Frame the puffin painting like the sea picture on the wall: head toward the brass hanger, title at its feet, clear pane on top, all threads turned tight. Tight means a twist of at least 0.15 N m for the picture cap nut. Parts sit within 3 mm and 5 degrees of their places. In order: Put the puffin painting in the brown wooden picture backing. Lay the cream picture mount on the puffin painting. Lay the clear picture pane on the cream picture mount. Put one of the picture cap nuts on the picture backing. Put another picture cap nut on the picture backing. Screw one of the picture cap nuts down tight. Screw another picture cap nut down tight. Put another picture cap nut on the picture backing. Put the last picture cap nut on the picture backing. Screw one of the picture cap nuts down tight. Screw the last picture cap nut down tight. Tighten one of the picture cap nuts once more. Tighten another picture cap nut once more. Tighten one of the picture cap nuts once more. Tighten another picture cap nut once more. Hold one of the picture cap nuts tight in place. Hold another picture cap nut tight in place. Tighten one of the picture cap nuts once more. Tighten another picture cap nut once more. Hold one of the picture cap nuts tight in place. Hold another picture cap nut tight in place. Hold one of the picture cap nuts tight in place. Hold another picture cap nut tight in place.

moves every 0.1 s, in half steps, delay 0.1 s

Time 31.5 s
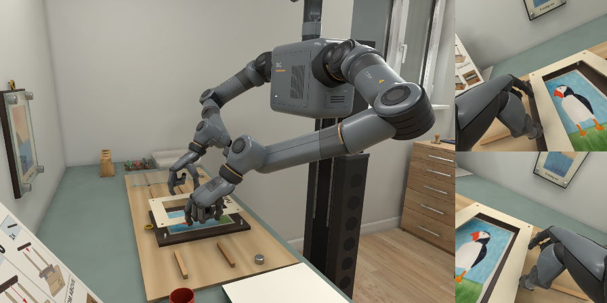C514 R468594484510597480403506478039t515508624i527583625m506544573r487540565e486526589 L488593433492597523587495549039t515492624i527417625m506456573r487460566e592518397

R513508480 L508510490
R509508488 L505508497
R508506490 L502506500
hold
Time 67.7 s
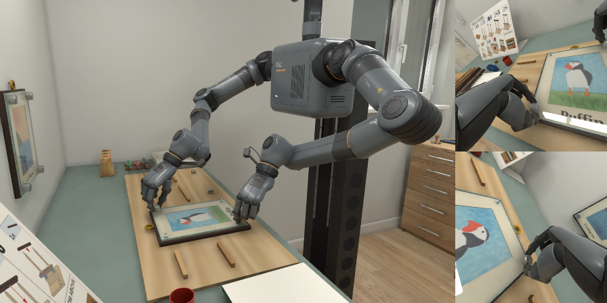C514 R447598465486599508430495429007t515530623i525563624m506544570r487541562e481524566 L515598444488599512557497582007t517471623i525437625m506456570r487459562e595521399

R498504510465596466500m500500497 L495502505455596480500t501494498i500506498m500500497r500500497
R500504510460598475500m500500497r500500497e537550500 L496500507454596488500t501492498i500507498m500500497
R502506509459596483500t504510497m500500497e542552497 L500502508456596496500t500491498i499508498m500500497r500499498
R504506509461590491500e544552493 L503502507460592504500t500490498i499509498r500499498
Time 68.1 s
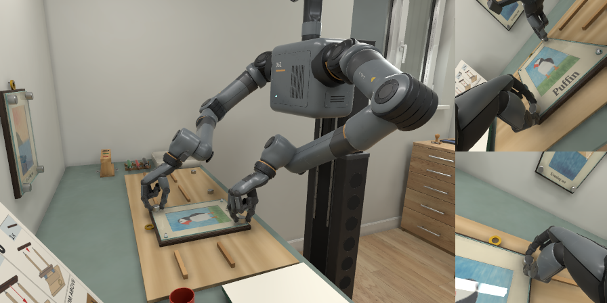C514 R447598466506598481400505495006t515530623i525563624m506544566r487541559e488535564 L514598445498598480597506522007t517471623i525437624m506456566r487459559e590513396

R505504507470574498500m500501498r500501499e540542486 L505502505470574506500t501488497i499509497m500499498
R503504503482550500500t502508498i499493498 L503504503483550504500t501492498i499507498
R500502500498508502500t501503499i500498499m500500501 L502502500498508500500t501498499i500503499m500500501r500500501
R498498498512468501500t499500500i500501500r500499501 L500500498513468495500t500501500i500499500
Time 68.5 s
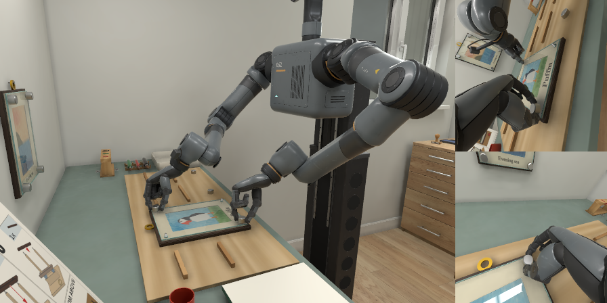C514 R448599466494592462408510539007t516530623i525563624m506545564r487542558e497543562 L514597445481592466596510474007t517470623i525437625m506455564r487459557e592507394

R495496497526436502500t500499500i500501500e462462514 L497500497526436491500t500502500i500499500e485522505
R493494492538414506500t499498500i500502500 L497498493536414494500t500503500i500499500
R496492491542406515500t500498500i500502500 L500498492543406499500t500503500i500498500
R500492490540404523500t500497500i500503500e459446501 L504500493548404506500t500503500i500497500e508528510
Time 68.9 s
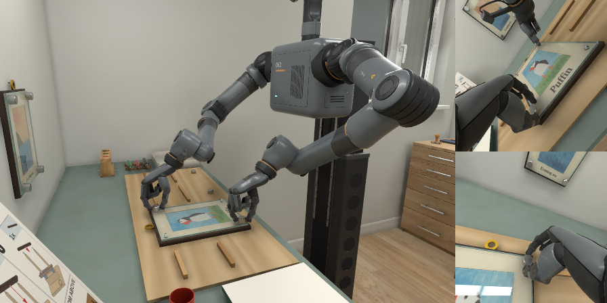C514 R447598466505599484401504490011t516527623i525565624m506544566r487541558e490537564 L514597445499599483596505527011t516473623i525435625m506456566r487458558e590512395

R504496491538404531500i500501500e463448502 L505500495546404516500m500501503r500501502e516528510
R505498495531404535500t501503500i500499500m500500509r500500508e470454508 L507500497540404525500t501497500i500502500m500500509r500501508
R507500497523406538500t501505500i500497500 L508500500532404530500t501495500i500504500
R506500499514410540500 L510502502526410532500i500504500
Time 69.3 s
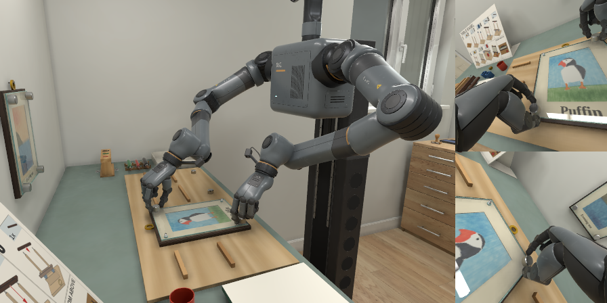C514 R447598465482598508434494425011t516527623i525566624m506544570r487540563e482526565 L515598444486598514552495585011t517473623i525434625m506457571r487460563e594518398

R506500501507426532500t501499500i500497500 L507502504516428528500t500496500i500504500r500500502e514552530
R503500503502450519500i500497500 L503502505508452518500t500498500i500503499e512546529
R500502500500492502500t501503500i500498500 L498500502499492504500t501494498i500508497m500500498r500500498e515524516
R498500500497532485500t501508498i500494498m500500498r500500498 L497500497494530489500t502491497i499511496m500500497r500500497
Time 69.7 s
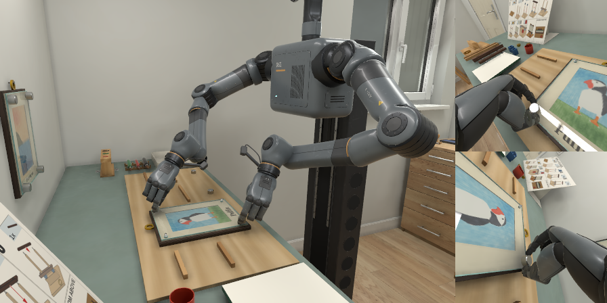C514 R447598465461592500476490403010t517527623i525564625m506544575r487541566e480521570 L515598445464592513510490599008t516471623i525436625m506456575r487460567e599530404

R496500499494564472500t501512497i499490496m500500497r500500497e509518477 L495500497487564477500
R494502501490586463500t501509498i500492497 L492498498478586469500t501490498i499510497m500500497r500500497
R493502503480594459500t501509498i499491497m500500497r500500497e522538474 L492500500468594468500m500500497r500500497
R495502505472596461500t502510498m500500497r500500497 L493502503461596473500m500500497
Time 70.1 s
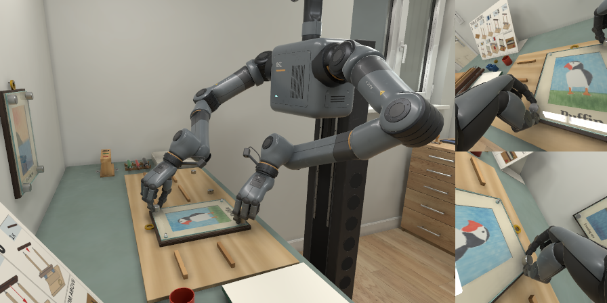C514 R447598465486599508430495429007t516530623i525563624m506544572r487541564e482525566 L515598445489599512557496582007t517470623i525437624m506456571r487460563e597523400

R498504508466598468500m500500497e532548493 L495500505455596480500i499510497m500500497r500500497e475464484
R500504510461598473500t503510498m500500497r500500497e535550497 L496502507454596488500
R502506511459596483500e541552499 L501502506456594496500m500500497r500499497
R504506509461590491500m500500497r500501497e546552494 L503502505460590504500
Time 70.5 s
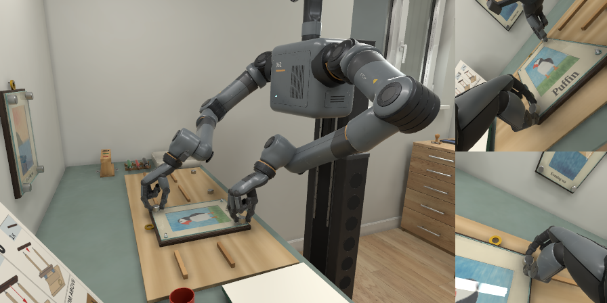C514 R447598466506599485401504486007t515530623i525563624m506544568r487541561e488535564 L514598445500599484595505531007t516470623i525438624m506456568r487460560e591515396

R505504507470574498500e542542487 L505502505470574508500t502490497m500500497r500499498
R505504503479554502500t503510497m500500497r500501498 L505504503480554506500
R502504500491528502500 L504504501491528502500
Lt502490497m500499499r500499499
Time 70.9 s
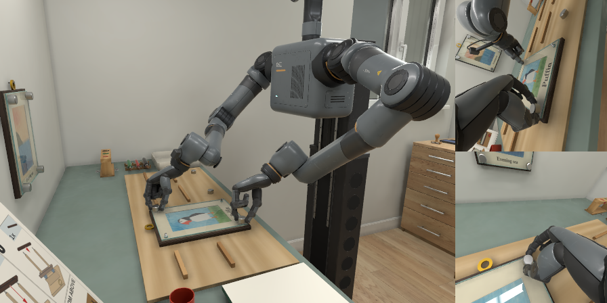C514 R448599466493592461410511542007t516530623i525563624m506544565r487542557e497544562 L514597445480591465595510471007t516470623i525437624m506456564r487458557e593508394

R498502502500500500500
hold
L500500500500500500500
R500502500
hold
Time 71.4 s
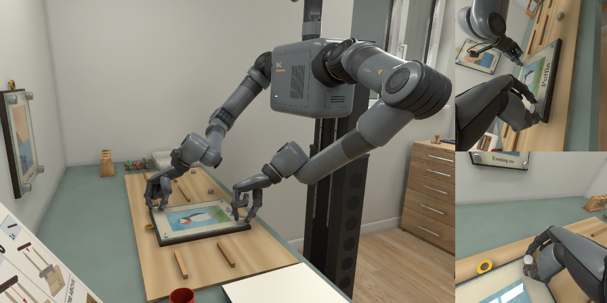C514 R448599466492591460410511543007t516530623i525563624m506544564r487542557e498544561 L514597445479591465595511470007t517470623i525437624m506455563r486457556e594508394

hold
R498500500508480500500t503509498i499493498m500501499r500501499 L500500500507480495500t501491498i499508498
R497498497516456500500t502504499i500497499m500500499r500501500 L498500498516456493500t501496499i500503499
R495496495528432502500t499500500i500501500m500499500r500499500 L497498495526434491500t500501500i500499500
R495494493538414506500t499499500i500501500m500499501r500499501e452448512 L497498493536416494500t501501500e488530510
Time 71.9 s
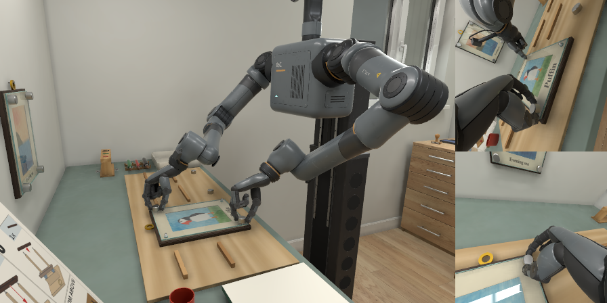C514 R448599466500595468403508523008t517530623i525564624m506545563r486543557e496543563 L514597445489595470599509493008t516470623i525437624m506455563r486457556e593510395

R496492491540406515500t499498500i500501500 L499498494543406499500t500502500i500499500
R498494489540404523500t499497500i500501500 L504498493545404508500t501502500i500498500
R504496493538404531500t500498500i500502500e464450504 L508500493543404518500t500503500e520532512
R505496495531404535500t501503500i500500501m500500511r500499510e467452511 L507502497540406525500t501498500i500502500m500501512r500502510e523536517
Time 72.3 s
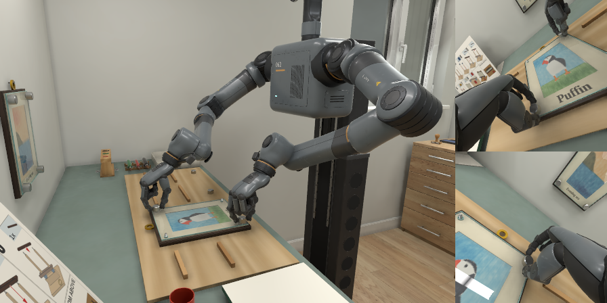C514 R447598465501600497407500463011t516527623i525565624m506544564r487542557e486532564 L514597444500600497584501554011t516473623i525435625m506455563r486457556e594517397

R507498497522406540500t501505500i500498501 L508502500534406530500t500496500i500504500
R506500499514410540500 L507502504526410532500
R506502501508426530500t501501500i500499500r500500502 L507502506516426528500t500501500i500499500r500500503e513554534
R502500500502450519500t501504499i500496499m500500499r500500499 L503502505508452518500t501497500i500504499m500500499e512546531
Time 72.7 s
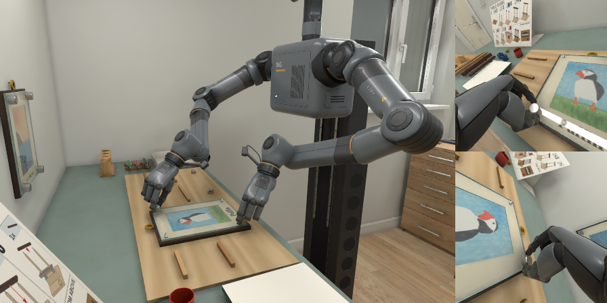C514 R447598465466594505462491408009t516529624i525565625m506544575r487541567e481523568 L515598445470594515523491597009t516471623i525435625m506456575r487459566e600527403

R500500500500492502500t501509498i499491497m500500497r500500497 L500502500502492502500t501493498i499509497m500500497r500500497e517522518
R498500498497532487500t501512497i499489497 L498500498494532489500t501489497i499512496
R497500497494564472500i499490496m500500497r500500497e509520475 L495498497485564476500m500500497
R494500501488586463500t502512497i499490497m500500497r500500497 L492500498478584471500i499511497m500500497r500500497
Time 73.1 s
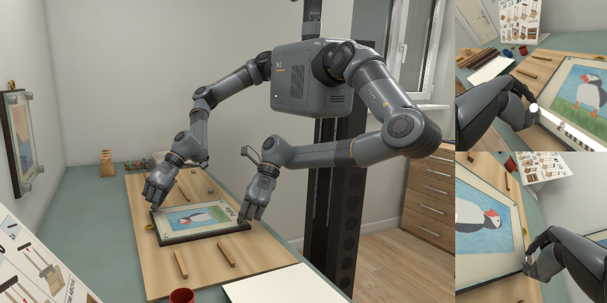C514 R447598465469595505459491409007t516530623i525563625m506544572r487541564e480522569 L515598445472595515527492596007t517470623i525437624m506456572r487459564e602531405

R493502503480594461500m500500497r500500497e522538474 L492500500470594469500m500500497
R494504507474596461500t503512497m500500497r500500497 L493500503461596471500t502490498m500500497r500500497
R496504509465598466500t504512497m500500497r500500497e532546493 L495502505455596480500m500500497r500500497e471462481
R500506510461598473500e537550498 L497502505454596488500
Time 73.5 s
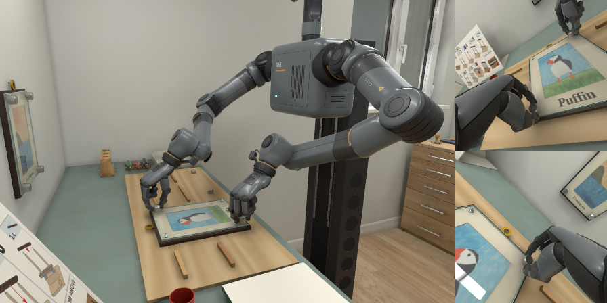C514 R447598465501600498409500459006t515530623i525563625m506544568r487541560e485530564 L514598445500600498583501556007t516470623i525437624m506456569r487459561e596520399

R502506509459596483500m500500497r500501497e544554497 L501502506456596496500m500500497r500499497
R505506507461592490500e547552492 L503502507460592504500
R505506505470574498500 L505504503470574508500
R503504503481550502500t502509498i499492498m500500499 L504504501482550506500t501492498i499507498m500500498r500499499
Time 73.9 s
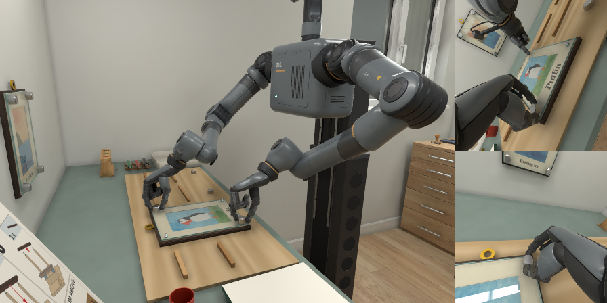C514 R448599466500594466404509526007t516530623i525563625m506544565r487541557e494541563 L514597445487594468599509488007t516470623i525437624m506456565r487459557e594512396

R500502502498510502500t501503499i500497499m500501500 L502502500498508500500t500497499i500503499m500499500r500500501
R496500499512470501500t500499500i500501500m500500501r500500501 L498500498511468494500t500501500i500499500m500500501
R495498497526436502500t500499500i500501500e460462514 L497500495526436493500t500502500r500501501e488526508
R495494493538414506500t499499500i500502500 L497498493538414494500t500502500i500499500
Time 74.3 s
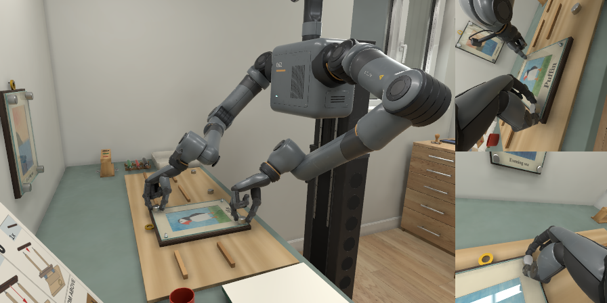C514 R448599466500595468403508523009t516529623i525564625m506544565r487542557e496543562 L514597445489595470599509492009t516471623i525436625m506455565r487458558e595511395

R496494491542404515500t499498500i500502500 L499498494545406500500t500503500i500498500
R500494490542402523500t500496500i500504500e457446501 L504500493546404506500t500504500i500497500e510532512
R504494491538404531500i500503500e462446504 L506500493544404516500m500500502r500500502e517532514
R506496493531404535500t502504500i500497500m500500509r500499509e469454510 L507500497540404525500t501497500i500502500m500501509r500501509e526540520
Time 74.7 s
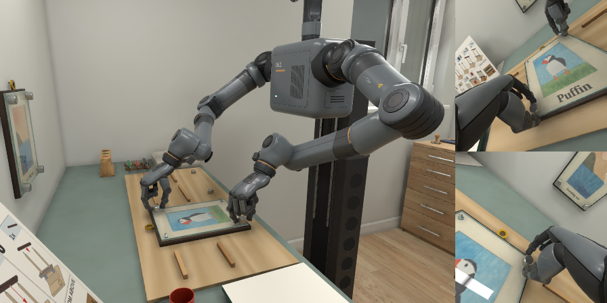C514 R447598465498600501411498455013t515526624i525567625m506544566r487542558e486532564 L515598444499600502579500561014t516475623i525433625m506456566r487459558e595518398

R507500497522406540500t501506500e477460522 L508502502534406530500t501494500i500504500
R506500501514410538500t501506500i500495500 L509502504526410532500i500504500m500500506
R506500501508426530500t501501500i500499500r500500502 L507502504516426528500t500498500
R504500501502450519500t501505498i500495498m500500499r500500499 L503502503508452518500t501497499i500504499r500500499
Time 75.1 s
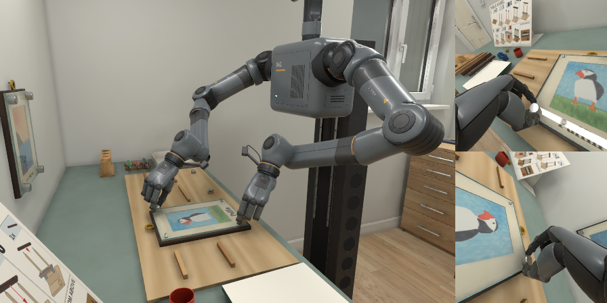C514 R447598465466594505462492408009t517529624i525565625m506544575r487540567e481522568 L516598445470594516523491597008t517471624i525435625m506457574r487460567e601528404

R500502500500492502500t501509497i499491497m500500497r500500497 L500500502500492502500t501493498i499509497m500500497r500500497
R497500497497532487500t500511497i499489497 L496500499494532489500t501490497i499511496e488474479
R495500497493564474500m500500497r500500497e509520477 L493500496487564477500m500500497r500500497
R494500501488584463500t502511497m500500497r500500497 L492498498478584471500t501490498i499511497m500500497r500500497
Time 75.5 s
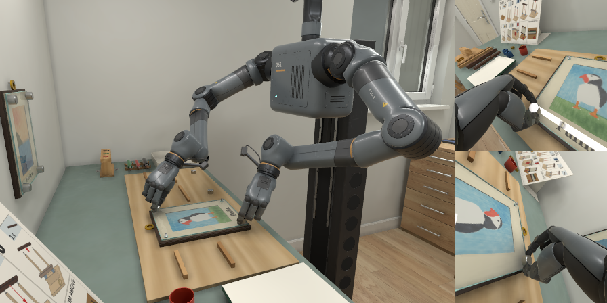C514 R447598465469595505459491409007t516530623i525562624m506544572r487541564e480522569 L515598445472595516527492596006t516469623i525437624m506456572r487460564e602531405

R493502505480594459500m500500497r500500497 L492500500468594468500t502490498m500500497r500500497
R494504507474596461500m500500497r500500497e529542482 L491502502461596473500m500500497r500500497e466454476
R496504509466596466500e531544490 L495502505455596480500m500500497r500500497e469460481
R500506510461596473500i499491497m500500497r500501497e537550498 L496502507454596488500
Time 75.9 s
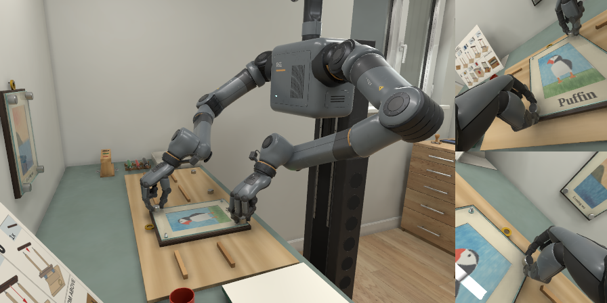C514 R447598465501600498409500459007t515530623i525562625m506544568r487541560e485530564 L514598444499600498583502556006t516470623i525437624m506456568r487460560e596520399

R502506511459596483500e544554497 L500502508456596496500m500500497r500499498
R504506509461592491500m500500497r500501498e547552492 L503502507460592504500
R505506505470574498500e540540486 L505504505470574506500
R503504503482550500500t502508498i499493497r500501499 L505504503482550506500t502492498i500507498m500499499r500499499
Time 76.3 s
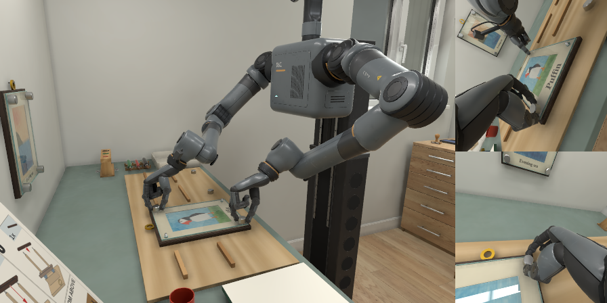C514 R448599466499594466404509527007t515530623i525563625m506544565r487542558e494541563 L514597445487594468599509488007t516470623i525437625m506456565r487459558e594512395

R500502500498508502500t501503499i500498499m500500501r500500501 L502502500498508500500t501497499i500503499m500499500r500500499
R496500499512468501500t500499500i500501500 L498500498513468495500t500501500i500499500m500500501r500501500
R495496497528434504500i500501500r500499501 L497500497526436493500t499502500r500501501
R495494493537414508500t499498500i500502500e453450510 L497498493536414494500t500502500i500499500e490534510
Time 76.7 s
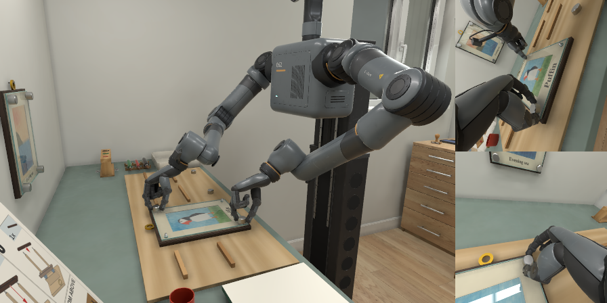C514 R448599466500595468403508524009t516528623i525564624m506544565r487542558e496543563 L514597445489595470599509492009t516471623i525436625m506456565r487459557e595511395

R498494489542404515500t499498500i500502500 L499498494543406499500t500502500i500498500
R500494490542402522500t500496500i500503500 L504500493546404506500t500504500i500496500
R504494491538404531500t500498500m500500502r500500501e462448504 L508500493546404516500i500497500e521532515
R506496493531404537500t502503501i500499501m500500509r500499509e467452511 L509500498542404525500t501496500i500503500m500500509r500500509e526536520
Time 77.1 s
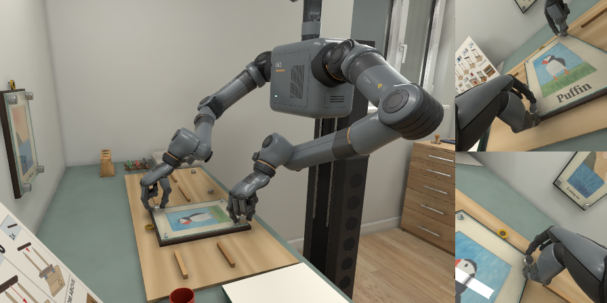C514 R447598465499600501411499455013t515526623i525567624m506544566r487541558e487532564 L515598444499600502579500561013t516475624i525433625m506456566r487459558e595518398

R505500497522404540500i500497500m500500509e476460524 L508502500534404530500t501494500e527550528
R506500501514408538500t501505500i499495500 L508502502526410532500e525558536
R505500503508426530500t501502499i500498499 L505502505514428528500t501499500i500501500r500500502e517556536
R504500501502452519500t501505499i500495499m500500499r500500499 L503502505506450518500t501495498i500505498m500500499r500500499
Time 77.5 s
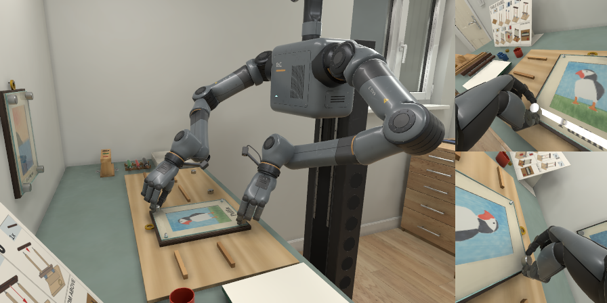C514 R447598465466594505463491408009t517528624i525565625m506544575r487540567e481523568 L516598445470594516523491597009t516471624i525435625m506456575r487460567e601528403

R500502498500492502500t501509497i499491497m500500497r500500497 L500500500502492502500t501491497i499510497m500500497r500500497
R497500497497532487500t500511497i499489497 L497498497494532489500t501490497i499511496
R497500497494564472500m500500497r500500497 L495498497486564479500i499511497m500500497r500500497e483450466
R494500501488584463500t502511497m500500497r500500497e515528470 L493500496478584471500m500500497r500500497
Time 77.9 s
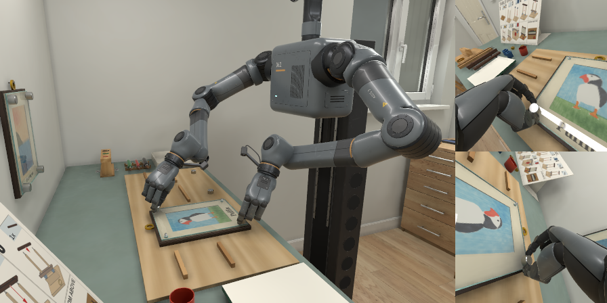C514 R447598465469595505459491409007t516530623i525562624m506544572r487540564e480522569 L515598445472595515527492596007t516469623i525436624m506456572r487460564e602531405

R493502503480594461500m500500497r500500497 L492500500468594468500m500500497r500500497
R494504507474598461500m500500497r500500497 L491500502461596471500m500500497r500500497
R498504510466598466500e532548493 L495502505455596480500e473464482
R500506510461596473500m500500497r500500497e535548497 L496502507454596488500t502490498m500500497r500500497
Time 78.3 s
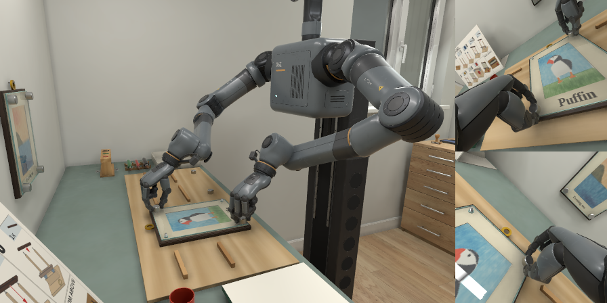C514 R447598465501600498408500460007t515530623i525562624m506544568r487540561e485531564 L514598445499600498583502556007t516470623i525437624m506456568r487459560e596520399

R502506509459596483500e544552497 L500502508456596496500
R504506509461592491500t504510498i499490497m500500497r500501498e547550492 L503502507460592504500i499509497m500500497r500499498
R505504507470574498500 L505502503470574506500
R503504503479552502500 L505504503482552506500
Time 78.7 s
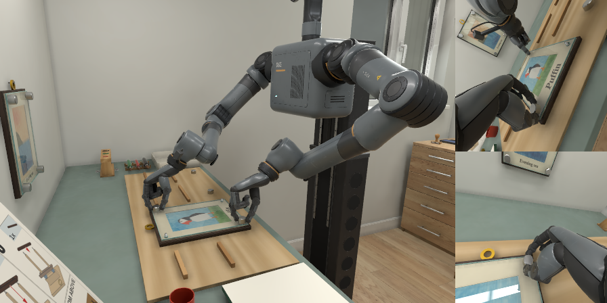C514 R448599466502595469402508520007t515530623i525563624m506544566r487541558e494541563 L514597445490595470599509495007t516470623i525438624m506456565r487459558e594512395

R502504500489528502500m500501499r500501499 L504504501491528504500m500499499r500499499
R502504500498510502500
hold
hold
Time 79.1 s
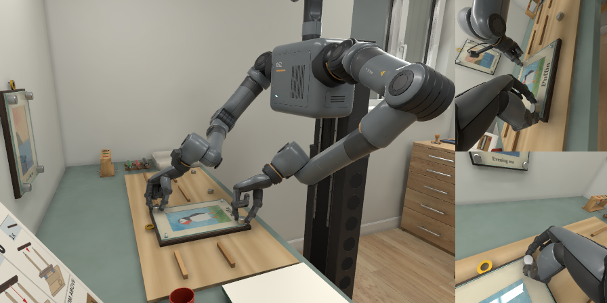C514 R448599466492591460410511543007t516530623i525562625m506545564r487542557e499545561 L514597445478591465595511470007t517469623i525437624m506455564r487458557e596509395

L500500500500500500500
hold
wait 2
R498502500508480500500t503509498i499492497r500501500 L498500500509478496500t501492498i499508498
R495500497516456499500t501504499i500496499 L496500499516456491500t501497499i500503499
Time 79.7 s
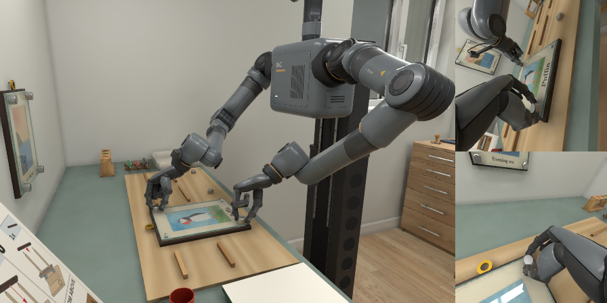C514 R448599466492592461410510542008t516530623i525563625m506545564r487542557e499545561 L514597445479592465595511472007t516469623i525437624m506455564r487458557e596508395

R493496494528432502500t499500500i500501500r500499500 L497498497526434491500t501500500i500499500
R495494493538414506500t499499500i500501500r500499500e450450512 L497498493536414494500t501501500e488532510
R498494491542406515500t499498500i500502500 L500498492543406499500t500502500i500498500
R500494490540404523500t499498500i500502500 L502498492545404508500t500502500i500498500
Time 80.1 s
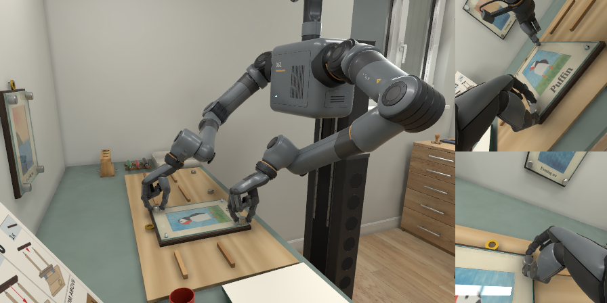C514 R447598466505599484401504490010t516528624i525564625m506545564r487542557e491538564 L514597445499599484596505528010t516471623i525435625m506455564r487458557e594514396

R502494492536404530500t499497500i500503500e464448504 L505500495546404516500t500503500i500497500e521536515
R505496495531404535500t501503500i500498500m500499511r500498510e467450511 L509500498542404523500t501497500i500501500m500501511r500502510
R507500497524404540500t501505500i500496500 L508502500532406530500t501495500i500503500
R506500499514408540500 L507502504524410532500e525560536
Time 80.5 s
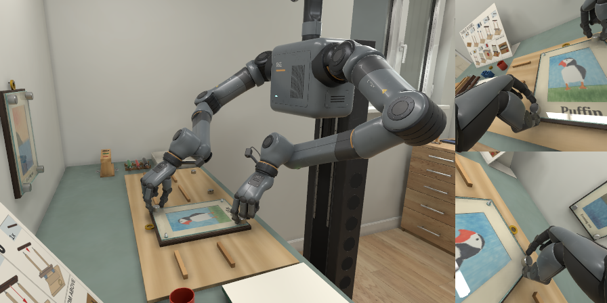C514 R447598465482598508434494425011t516527624i525565625m506544569r487540562e483527565 L515597444486598515552495585010t516472623i525434625m506456569r487460562e598522400

R504500501506426530500t501502500i500499500 L507502506516426528500t500501500i499504500e515554534
R504502501502452519500t501506498i500495498m500500499r500501499 L503502503508452518500t501498499i500503499
R500502500500492502500t501510497i499491497m500500497r500500497 L498502500499492504500t501493498i499507498m500500498r500500498
R498500498499530487500 L497500497494530489500t501488497i499510497m500500497r500500497
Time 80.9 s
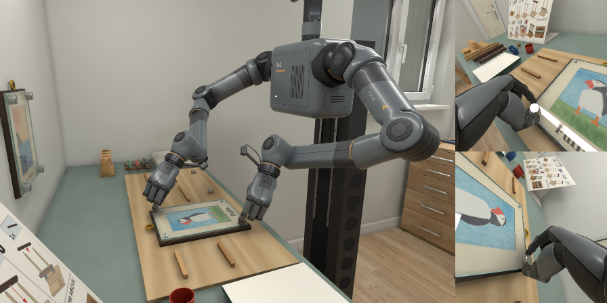C514 R447598465461592501475490404008t517529624i525564625m506544574r487540566e480522570 L516598445464592514511490599009t516471623i525435625m506456575r487460567e602533407

R497498497493564474500t500504499i500495499m500500497r500500497e510520473 L495498497487564477500m500500497
R492500500488586463500i500496499m500500497r500500497 L493500496478586469500m500500497r500500497
R493502503480594459500t502505499i500495499m500500497r500500497 L490502498468594468500i499510497m500500497r500500497e468446468
R494504507474596461500t502507498i500494498m500500497r500500497 L491502502461596473500t502489497m500500497e467454474
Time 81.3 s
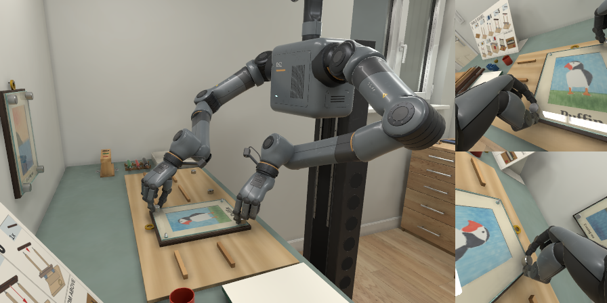C514 R447598465485599507430495429008t516529623i525563624m506544570r487540562e482526566 L515598445488599512557496582006t516469623i525436624m506456571r487460563e599524401

R496504509466598466500t502509498i499493498m500500497r500500497 L495502505455596480500m500500497r500500497e474462480
R500506510461598473500t502509498i499492497m500500497e537550498 L497502505454596488500
R502506509459596483500t502510498i499491497m500500497r500501498e544550497 L501502506454596496500m500500497r500499497
R505506507461590491500m500500497e547550492 L503502507458592503500
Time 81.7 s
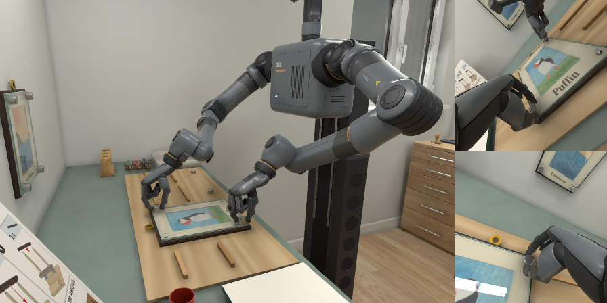C514 R448599466506598481400505495007t516530623i525563624m506544566r487540559e490536564 L514598445498598481597506523006t516469623i525437624m506456567r487460560e593516397

R505506507470574498500m500501498r500501499 L503504505470576506500m500500497r500499498
R505506503482550500500t502508498i499493498 L503504503483550504500t502491498i500507498
R500504500498508502500t501503499i500498499m500500501 L502502500498510500500t501497499i500502499m500500501r500500501
R496500499512468501500t500499500i500501500 L498500500513470495500t500501500i500499500
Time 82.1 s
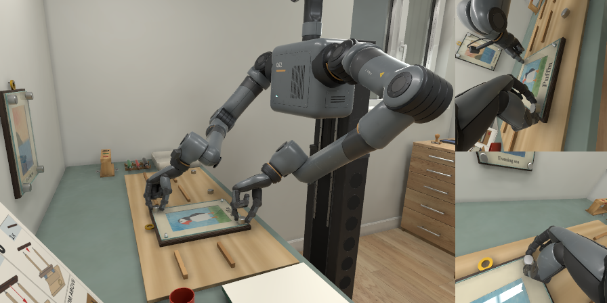C514 R448599466494592462409511539007t515530623i525563624m506545564r487541558e498545561 L514597445481592466596510475007t516469623i525436624m506456564r487458557e595509395

R495498497528436504500t500498500i500501500r500499501e462462516 L497500497526436493500
R495494493537414508500t499498500i500502500 L497498493536414494500t500502500i500498500
R496494491542404513500t499498500i500502500 L499498494543406499500t500502500i500498500e497534512
R500494490542402522500t500498500i500502500 L503500495545404508500t500503500i500497500
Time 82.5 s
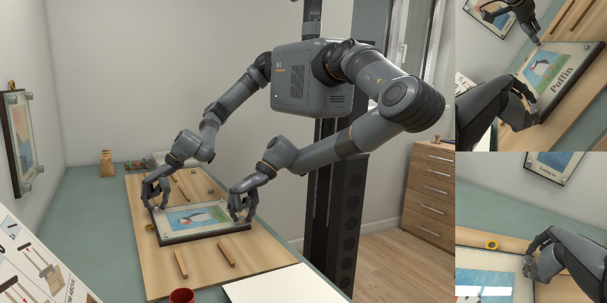C514 R448599466505598479400505500010t516528623i525565624m506544565r487541558e492538564 L514597445498598479598506518010t516471623i525435624m506456566r487459559e594514396

R502494492538402533500t500497500m500499503r500500502e462450506 L506500493546404516500i500499500e519532514
R505496495531402537500t502503500i500499500m500499510r500500508e466452513 L509500496542404523500t501497500i500501500m500500509r500501508e527534518
R507500497522404540500t502505500i500497500 L510500500534406530500t501495500i500503500e529548529
R506500499514410538500t501505500 L507502504526410532500m500500507e525560536
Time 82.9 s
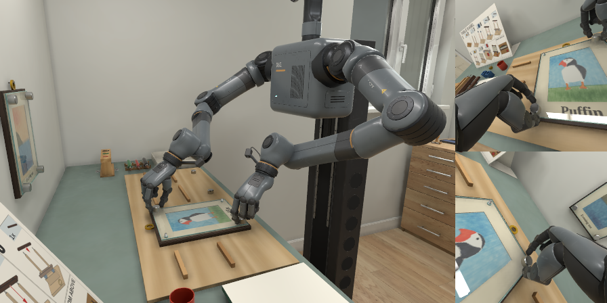C514 R447598465482598508434494425011t516527623i525566624m506543571r487540563e483528565 L515597444486598515552495585011t516472623i525433624m506456571r487460563e598522399

R506500501508428530500t500499500i500497500 L505502505514426528500i500503500e515558536
R504502501502452519500t500499500i500501500 L503502505506452518500i500501500
R500502500500492502500t500504499i500497499m500500499 L500502500502492502500t501494498i499505498m500500498r500500498
R496500499497530487500t501509498i500493498m500500497r500500497 L497500497494532489500t502490497i499510497m500500497r500500497
